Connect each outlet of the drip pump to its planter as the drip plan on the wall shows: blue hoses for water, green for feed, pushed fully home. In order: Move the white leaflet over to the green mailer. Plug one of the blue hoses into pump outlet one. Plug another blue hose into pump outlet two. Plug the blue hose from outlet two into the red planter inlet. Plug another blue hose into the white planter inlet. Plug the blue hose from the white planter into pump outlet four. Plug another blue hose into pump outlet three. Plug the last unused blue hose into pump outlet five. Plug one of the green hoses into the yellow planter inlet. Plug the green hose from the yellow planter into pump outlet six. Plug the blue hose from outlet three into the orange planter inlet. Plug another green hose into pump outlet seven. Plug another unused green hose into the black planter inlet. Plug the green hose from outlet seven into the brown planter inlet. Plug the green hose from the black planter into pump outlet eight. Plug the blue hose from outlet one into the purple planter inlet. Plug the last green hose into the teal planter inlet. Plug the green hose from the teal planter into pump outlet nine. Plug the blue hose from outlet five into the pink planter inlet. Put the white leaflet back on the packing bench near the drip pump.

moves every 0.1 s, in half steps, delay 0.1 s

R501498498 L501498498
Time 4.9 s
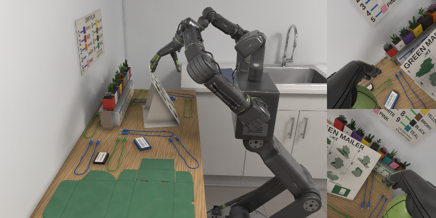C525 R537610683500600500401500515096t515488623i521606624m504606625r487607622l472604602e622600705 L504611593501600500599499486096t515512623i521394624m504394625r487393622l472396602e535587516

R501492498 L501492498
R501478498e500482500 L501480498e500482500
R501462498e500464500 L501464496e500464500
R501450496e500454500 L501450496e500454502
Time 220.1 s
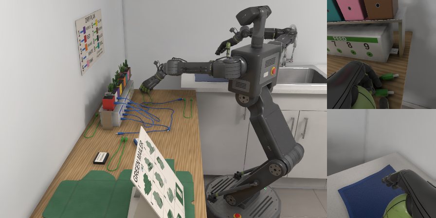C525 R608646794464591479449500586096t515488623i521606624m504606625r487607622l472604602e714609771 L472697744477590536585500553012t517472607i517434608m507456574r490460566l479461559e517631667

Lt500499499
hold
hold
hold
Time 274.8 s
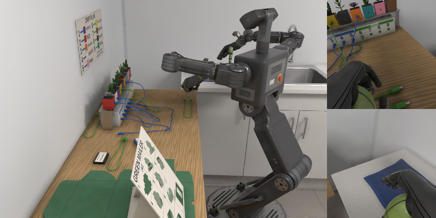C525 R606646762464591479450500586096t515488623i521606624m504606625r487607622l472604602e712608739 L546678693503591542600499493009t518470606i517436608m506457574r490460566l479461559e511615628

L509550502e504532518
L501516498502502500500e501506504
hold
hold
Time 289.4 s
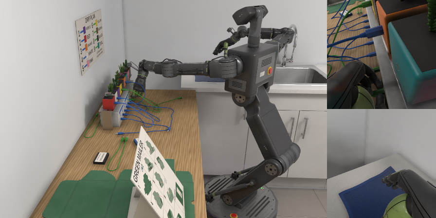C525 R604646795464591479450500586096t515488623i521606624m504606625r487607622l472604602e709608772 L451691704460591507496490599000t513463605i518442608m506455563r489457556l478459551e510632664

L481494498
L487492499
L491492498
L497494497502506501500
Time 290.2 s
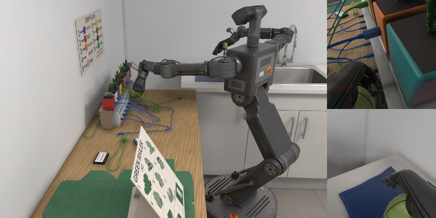C525 R603646795464591479450500586096t515488623i521606624m504606625r487607622l472604602e709609772 L451691703459591510501490599002t514465606i518442609m506455563r489457556l478459551e508632660

Lt499504500i499494500
Lt501506500i499493499m500501505r500500503l500500503
Lt503504500i500496499m500502507r500501504l500501503
Lt503501500m500502507r501502507l501502506
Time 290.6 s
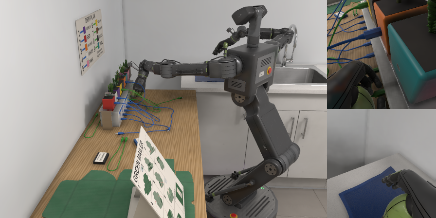C525 R603646795464591479450500586096t515488623i521606624m504606625r487607622l472604602e709609772 L451691703459591510501490599010t515471606i517435608m507456567r490458559l478459553e508632660

L501498498t502499500i500501500m500500506r500501504
L507494496500504500500m500500504r500499503l500500503
L514490497500508502500t501500500m500500503r500500502l500500502
L517486494501510504500r500500502
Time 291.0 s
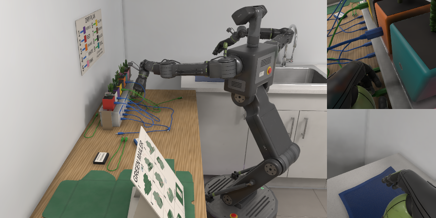C525 R603646795464591479450500586096t515488623i521606624m504606625r487607622l472604602e709609772 L452690703459591511504490599009t517470606i518436608m507457573r490458564l478460558e508631658

L517488494501510504500e491488478
L509492496r500501501l501500501
Lr500501501
hold
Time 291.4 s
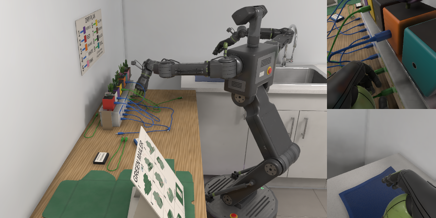C525 R603646795464591479450500586096t515488623i521606624m504606625r487607622l472604602e709609772 L455688703458590513509489599009t517470606i518436608m507457574r490460565l479461559e506629654

Lr500500501
L505496497500502500500
L528484496500510500500
L552470492498518500500
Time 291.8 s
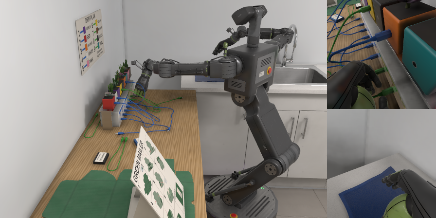C525 R603646795464591479450500586096t515488623i521606624m504606625r487607622l472604602e709609772 L457687703459590514512490599009t517470606i518436608m507457574r490460566l479461560e506629652

L564466491496530501500
L566468491494540501500
L566470491495546503500
L564472491495546503500e494476456
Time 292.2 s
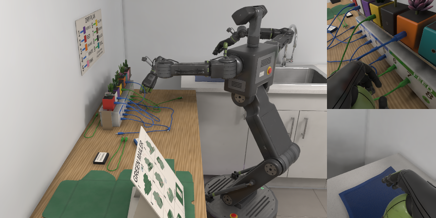C525 R603646795464591479450500586096t515488623i521606624m504606625r487607622l472604602e709609772 L471680702462590523539493592009t517470606i518436608m507457574r490460566l479461560e504625640

L564472491492546502500
L565468489492546502500t500506500i500494499
L569458486494544501500t499514503i498484502
L572448483496540501500t498513503
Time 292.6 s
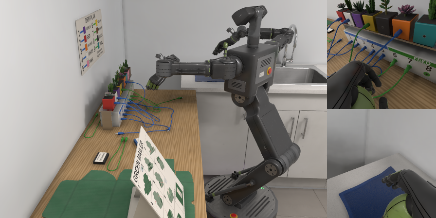C525 R603646795464591479450500586096t515488623i521606624m504606625r487607622l472604602e709609772 L486673700469590530568499573019t517477607i517429608m507457574r490460566l479461560e503620631

L569438480498534500500t498510502
L562438477500526500500t499505501e505468470
L537460483500514500500
L513486493
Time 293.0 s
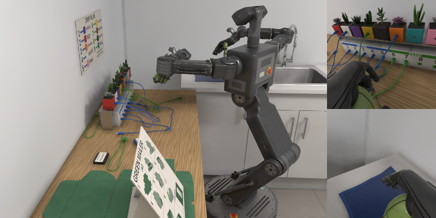C525 R603646795464591479450500586096t515488623i521606624m504606625r487607622l472604602e709609772 L499662696475590535581500559033t515487609i516420610m507457574r490460566l479461560e504615625

hold
hold
hold
B498505504
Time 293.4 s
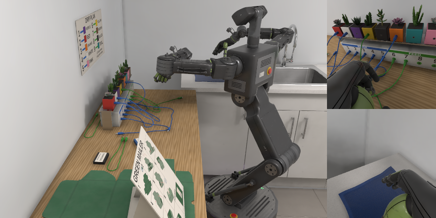C525 R603646795464591479450500586096t515488623i521606624m504606625r487607622l472604602e709609772 L498662697475590535581500559033t515487609i516420610m507457574r490460566l479461560e504615625

B494515510
B489526518
B484536525
B480544530
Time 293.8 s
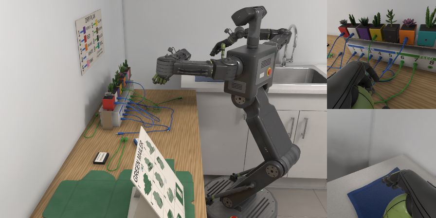C525 R593647784465591477445500584096t515488623i521606624m504606625r487607622l472604602e700608765 L493662680473591533578500563033t515487609i516420610m507457574r490460566l479461560e502615607

B477551535
B475556539
B473558541
B473559541
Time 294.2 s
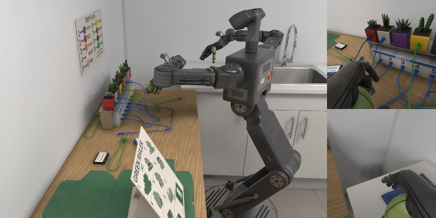C525 R571646754468591474436500577096t515488623i521606624m504606625r487607622l472604602e680609748 L484662640470590530570500571033t515487609i516420610m507457574r490460566l479461560e502615569

B473558541
B475556539
B477551535
B480544531
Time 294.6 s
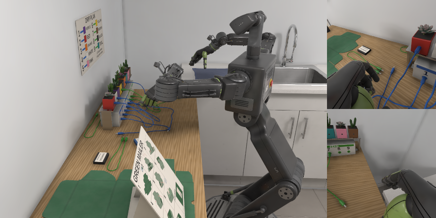C525 R553646720471591470428500569096t515488623i521606624m504606625r487607622l472604602e661609728 L480662597467590527561499579033t515487609i516420610m507457574r490460566l479461560e505615530

B484536525
B489527519
B493517511
hold
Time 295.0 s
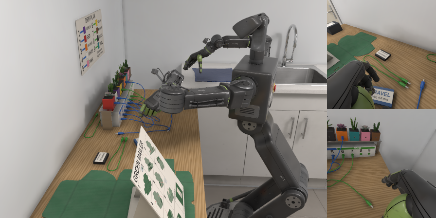C525 R545646703473591469424500565096t515488623i521606624m504606625r487607622l472604602e653609717 L480662575465590525557499582033t515487609i516420610m507457574r490460566l479461560e509615511

L501498506
hold
hold
hold
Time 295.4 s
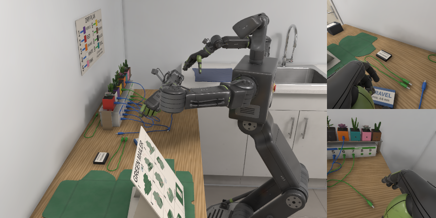C525 R545647704473591468424500565096t515488623i521606624m504606625r487607622l472604602e653609717 L480662577465591524557500582033t515487609i516420610m507457574r490460566l479461560e509615510

hold
hold
hold
hold
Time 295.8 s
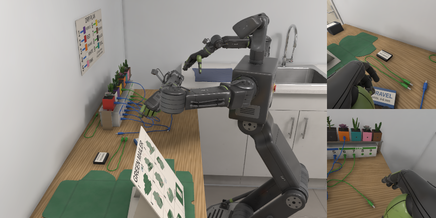C525 R545646703473591468424500565096t515488623i521606624m504606625r487607622l472604602e653609717 L480662576465590524557500582033t515487609i516420610m507457574r490460566l479461560e509615510

L468516495500520500500
L434534491500538500500
L420548490500536500500
L421556494500526500500
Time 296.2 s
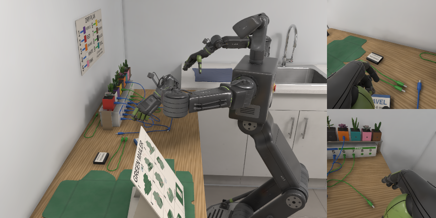C525 R545646704473591468424500565096t515488623i521606624m504606625r487607622l472604602e653609717 L469668576471591531572499570033t515487609i516420610m507457574r490460566l479461560e512618504

L424562501500514500500e497520503
L428566507e487518522
L430568508
L436562507
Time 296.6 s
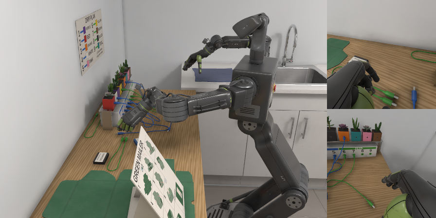C525 R545647704473591468424500565096t515488623i521606624m504606625r487607622l472604602e653609717 L452683577474591532576499565033t515487609i516420610m507457574r490460566l479461560e510623507

L461538501
L487512499500500502500
hold
hold
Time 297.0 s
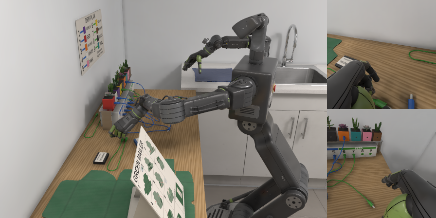C525 R545646704473591468424500565096t515488623i521606624m504606625r487607622l472604602e653609717 L447688577473591532576499565033t515487609i516420610m507457574r490460566l479461560e509625510

L500512498
L498526499
L498528499
L500522498t501495497i501506498
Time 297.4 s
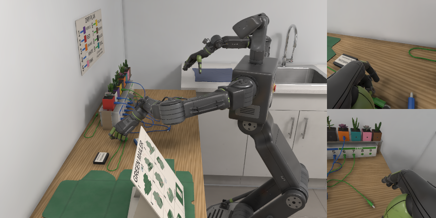C525 R545646704473591468424500565096t515488623i521606624m504606625r487607622l472604602e653609717 L447692577473591532576499565033t515487609i516420610m507457574r490460566l479461560e508627511

L498516499500500502500t502488497i502512498
L494510499t501488497
L490506500t500496499
L487502499t499503500i500502499
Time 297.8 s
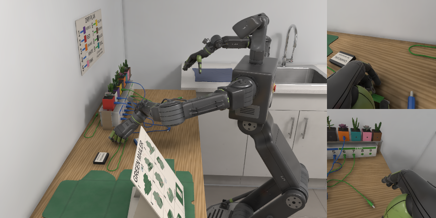C525 R545646704473591468424500565096t515488623i521606624m504606625r487607622l472604602e653609717 L445695577472590532576500565017t517476606i517432608m507457574r490460566l479461560e508629512

L485502499t500502500i500503498m500500499r500500498l500500499
L485502499t500499499i500504498m500500498l500500498e494494512
L485500499t500496499i500504499m500500498r500500498
L485498499t500496499i500504499m500500498r500500498l500500498
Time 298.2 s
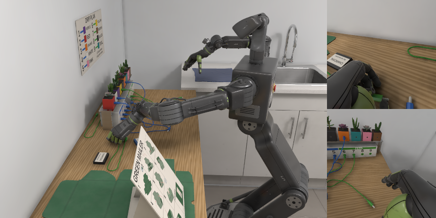C525 R545646704473591468424500565096t515488623i521606624m504606625r487607622l472604602e653609717 L442696577472590532576500565015t516476606i518435606m507457572r490460564l479461558e507628513

L488494501500502500500t501495499m500500498
L490486500500504500500t501497501i500499502m500500503r500500502l500500502
L495472497500510500500t501497501r500500503
L503462493502518500500t500496499i500504499m500500502r500500501l501500501
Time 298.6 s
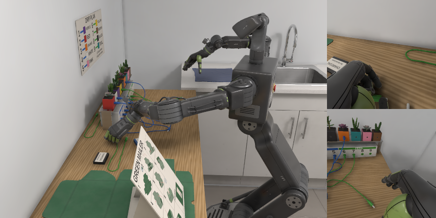C525 R545646704473591468424500565096t515488623i521606624m504606625r487607622l472604602e653609717 L439694578474591533578500562011t517472606i518436608m507457574r490460565l478461559e507627513

L509466486502532501500t500498500i499500500m500500501r500500501l501500501
L513480478500546502500i500499501
L515488476500552500500
L515490476500552498500i500499500
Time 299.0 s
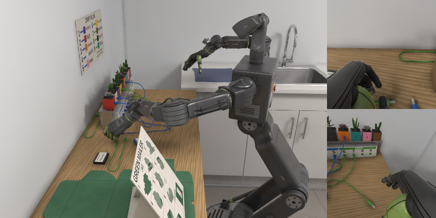C525 R545646703473591468424500565096t515488623i521606624m504606625r487607622l472604602e653609717 L442689574485590540593500536008t517470606i518436608m507457574r490460566l479461560e513625502

L515490476500552500500e529486456
L513488478500550500500e525484466
L509490486500532502500e514492480
hold
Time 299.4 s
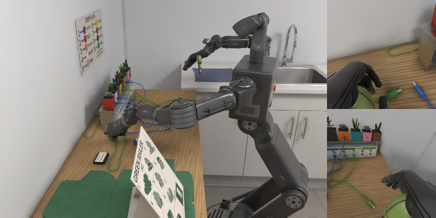C525 R545646704473591469424500565096t515488623i521606624m504606625r487607622l472604602e653608717 L445687570499590543600500504008t517470606i518436608m507457574r490460566l479461560e518622494

hold
hold
L501504506500484498500t500502500i500498500
L500508510500468498500
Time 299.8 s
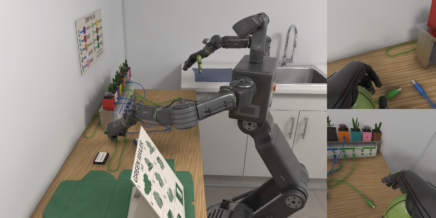C525 R545646703473591468424500565096t515488623i521606624m504606625r487607622l472604602e653609717 L445687571497590543600499507009t517470606i518435608m507457574r490460566l479461560e518623495

L501508512500462500500
L501508512500462502500
L499510513500464500500
L499510513500464500500
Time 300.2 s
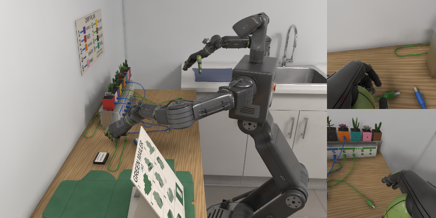C525 R545646704473591468424500565096t515488623i521606624m504606625r487607622l472604602e653609717 L444690574486590540594499535011t517472606i518434608m507457574r490460566l479461560e514625500

L499508513500462500500e475502541
L501510512500464500500
L500516508500474500500
L501524504500486500500
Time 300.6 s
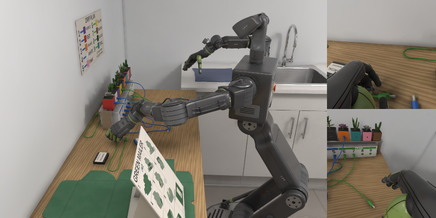C525 R545646704473591468424500565096t515488623i521606624m504606625r487607622l472604602e653609717 L443693576476590536582499557011t517472606i518434608m507457574r490460566l479461560e510627508

L500526500500494500500
L501522498
L502514500
hold
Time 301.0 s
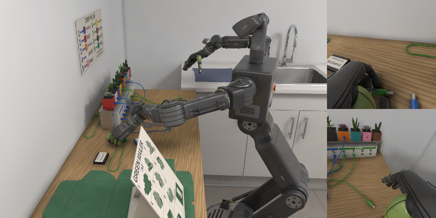C525 R545646704473591468424500565096t515488623i521606624m504606625r487607622l472604602e653609717 L443697576475590535581499559011t518472606i518434607m507457574r490460566l479461560e509629510

hold
Lt500501501
Lt500496501i500504501
hold
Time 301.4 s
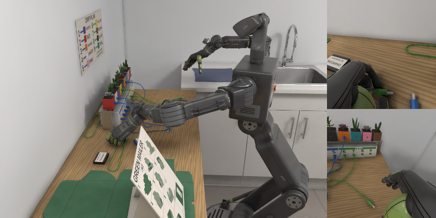C525 R545646704473591468424500565096t515488623i521606624m504606625r487607622l472604602e653609717 L443697576475590535581499559011t518471606i518434607m507457574r490460566l479461560e509629510

Li500505501
Lt499497500i500505500
Li500505500
Li500503500
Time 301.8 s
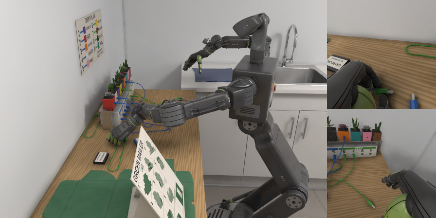C525 R545646704473591468424500565096t515488623i521606624m504606625r487607622l472604602e653609717 L443697576475590535581499559004t518468606i518440608m507457574r490460566l479461560e509629510

L503506497t500499499i501503499m500500499r500500499l500500499
Lt500494497i501507496m500500497r500500497l500500497
L503502497t501490495i502511494
L503490497i502510496m500500497r500500497l501500497
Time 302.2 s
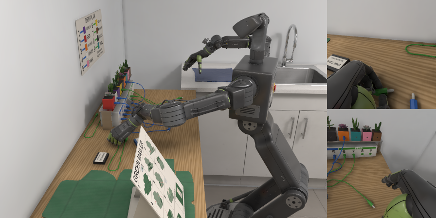C525 R545646704473591468424500565096t515488623i521606624m504606625r487607622l472604602e653609717 L443697576475590535581499559001t518466605i519443606m507457572r490460564l479461557e509629510

L501476496t500490496m500500497r500500497l501499498
L501462498t500493497i501505498m500500497r500500497l501499498
L503452497500504500500t500496498i500503499m500500497r500500497l500500498
L504428499500512500500m500500497r500500497l500500498e508464480
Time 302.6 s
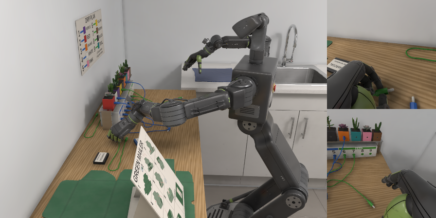C525 R545646704473591468424500565096t515488623i521606624m504606625r487607622l472604602e653609717 L443690576476590535581499558001t518466606i519443607m507457568r490460560l479460555e510627508

L506404499500520500500m500500497l500500498
L506392501500522500500m500500497r500499498l500499498
L506392501500522500500
L507394503500522500500m500499498r500499498l500499499
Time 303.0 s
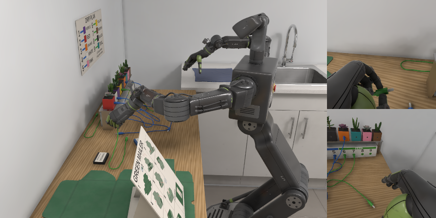C525 R545646704473591468424500565096t515488623i521606624m504606625r487607622l472604602e653609717 L444669576481590538589499545001t518466606i519443607m507457565r490459558l479459552e513618502

L507394503500522500500e513466485
L507394504502520500500e510464491
L510394506504516501500m500499499r499498499l500499499e507468496
L514396509504512501500e504472501
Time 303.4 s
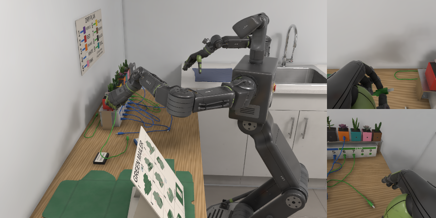C525 R545647704473591468424500565096t515488623i521606624m504606625r487607622l472604602e653609717 L446646578487590542595499532002t518466606i519443607m507456563r490458556l478458551e516611499

L515394513504510501500e503468505
L516396515506508501500e500470510
L518396516507508503500e501466512
L518398514507508503500
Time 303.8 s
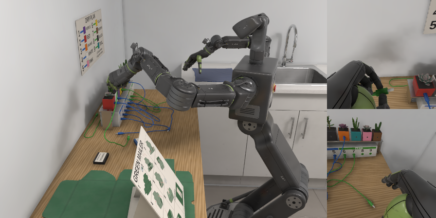C525 R545646704473591468424500565096t515488623i521606624m504606625r487607622l472604602e653609717 L449623581489588546597499525002t518466606i519443607m507455563r490457556l478458551e516604501

L520398514507506503500
L528400514507506503500
L536402512509508502500
L547408510509508502500
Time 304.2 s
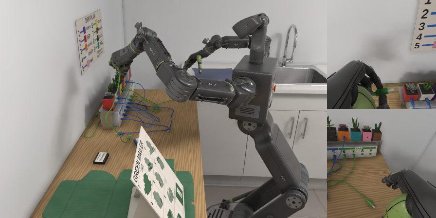C525 R545646704473591468424500565096t515488623i521606624m504606625r487607622l472604602e653609717 L454602585490585552598500520002t518466606i519443607m507455563r490457556l478458551e516598504

L561416508509508502500e515466501
L573424506511506502500
L581432504513506501500
L587442504510508500500
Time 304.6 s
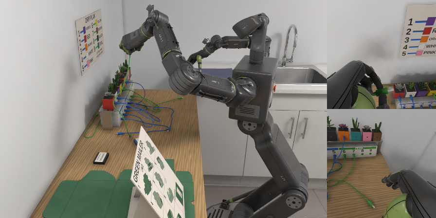C525 R545646704473591468424500565096t515488623i521606624m504606625r487607622l472604602e653609717 L469585587491580559599500515002t518466606i519443607m507455563r490457556l478458551e520592503

L590450508508508500500i501506497
L594458515508508500500t500495497i501507496
L598468523506508501500t500493497i501508496
L599482528502508500500t500495497i501506496e513474503
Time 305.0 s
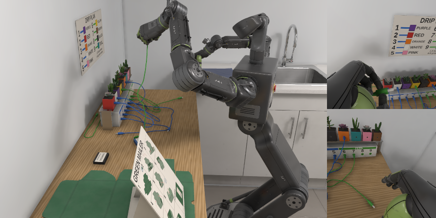C525 R545646704473591468424500565096t515488623i521606624m504606625r487607622l472604602e653609717 L490576590494577564600500509002t518466606i519443607m507455563r490457556l478458551e522588502

L600490532502506500500t500493497i501507496e512468509
L598494535502506500500t500492496i502508495e510468516
L599498537500508500500t500491496i502509495e509466522
L597498537500508498500e511462528
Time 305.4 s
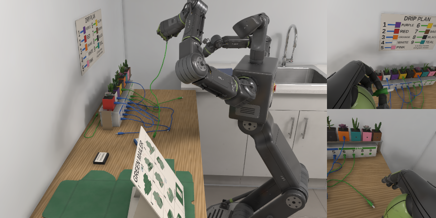C525 R545646704473591468424500565096t515488623i521606624m504606625r487607622l472604602e653609717 L511575598497576565600500505002t518466606i519443607m507455563r490457556l478458551e525581505

L590498535500506498500t500492496i501508496
L558498519500504500500t500493497i500506497
Lt500494497
Lt500496498i501505498
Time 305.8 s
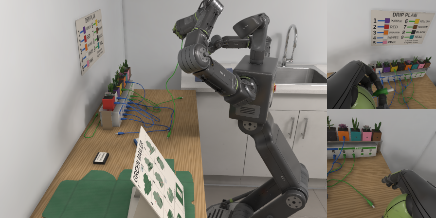C525 R546646704473591468424500565096t515488623i521606624m504606625r487607622l472604602e653609717 L524575604499576564600500502002t518466606i519443607m507455563r490457556l478458551e527575509

Lt500497498i501504498
hold
hold
hold
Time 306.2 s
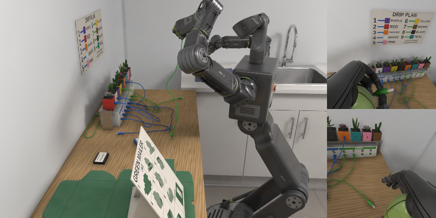C525 R545646704473591468424500565096t515488623i521606624m504606625r487607622l472604602e653609717 L523575603499576565600499502002t518466606i519443607m507455563r490457556l478458551e527576509

hold
hold
hold
hold
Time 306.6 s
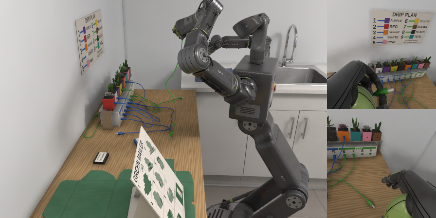C525 R545646704473591468424500565096t515488623i521606624m504606625r487607622l472604602e653609717 L523575603499576565600499502002t518466606i519443607m507455563r490457556l478458551e526576509

hold
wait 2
L512524509486510501500
L523550521470522503500
L527562527464526502500
